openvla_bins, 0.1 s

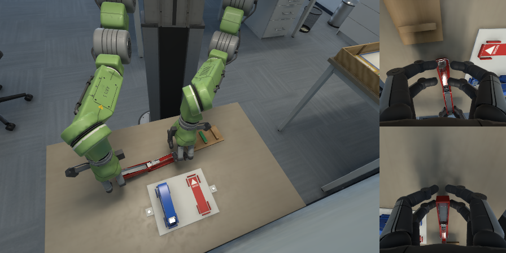R -239 160 621, -9 57 82, -48 -74 47, 11, tips 18 -15 143, 18 12 142, -18 19 145, -18 -19 145. L -45 89 706, -26 66 71, 33 75 -57, 21, tips 18 20 130, 18 -17 130, -18 -17 130, -18 17 130. Base. Camera 669, 11 -58 -81

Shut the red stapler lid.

128 128 128 128 128 128 0 128 130 127 128 126 127 128 125 125 128 131 125 129 129 132 131 122 124 46 128 128 128 128 125 129 128 126 129 128 131 129 128 128 128
